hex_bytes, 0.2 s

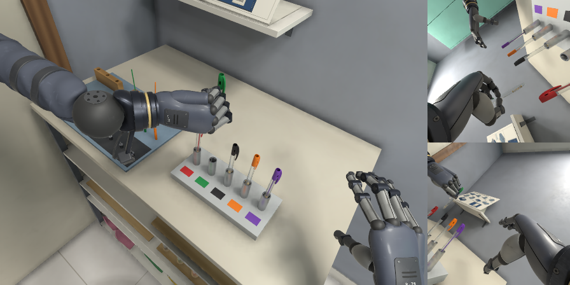R 257 372 216, -6 42 90, -3 -91 42, 96, tips 15 -12 123, 21 106 124, 4 106 125, -13 107 122, -28 104 102. L 37 307 403, 55 11 83, -83 0 55, 0, tips 18 -37 106, 19 -52 107, 6 -44 65, -10 -42 57, -22 -41 52. Base. Camera 553, 6 72 69, 100 -8 0

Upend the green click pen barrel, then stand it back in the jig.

800800800800800800000800800800800800800800800800800800800800800800A197C582A81882A824FFD800800800800800800800800800800800800800800800800800800
